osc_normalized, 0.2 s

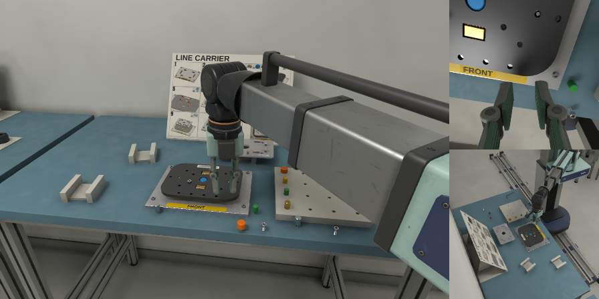R 457 -541 918, 0 0 -100, -97 -23 0, 24. Base. Camera 385 -22 1279, 12 -88 -46, -99 -14 0

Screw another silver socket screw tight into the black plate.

[-0.123, 0.073, 0.000, -0.008, 0.009, 0.424, 0.50, 0.000, 0.000, 0.000]
